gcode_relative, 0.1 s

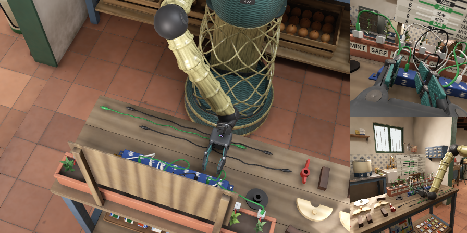R 881 -43 868, 99 -15 -6, -15 -99 -4, 44. Base. Camera 1556 -59 2308, -51 -10 -85, -18 98 0

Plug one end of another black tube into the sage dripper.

G91 G1 X-7.4 Y1.1 Z3.4 A2.9 B2.4 C-0.3 S44.0
